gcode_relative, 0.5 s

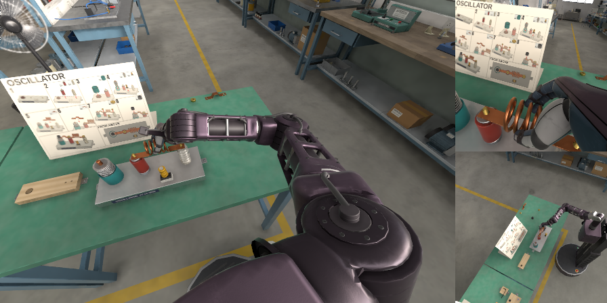R 533 -32 984, 15 54 -83, 96 -29 -2, 35, tips 13 15 104, 20 62 105, 5 62 106, -8 36 47, -18 35 43. Base. Head -32 52. Camera 115 -42 1401, 52 -33 -79, -53 -85 0

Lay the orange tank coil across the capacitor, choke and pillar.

G91 G1 X-0.4 Y-0.1 Z-0.1 A0.0 B0.0 C0.0 S66.5
M100 (thumb) -2.7 -40.2 5.6
M100 (index) 1.4 29.8 2.4
M100 (middle) 0.1 31.8 4.6
M100 (ring) 0.1 -1.7 6.7
M100 (little) 0.9 -2.2 5.7
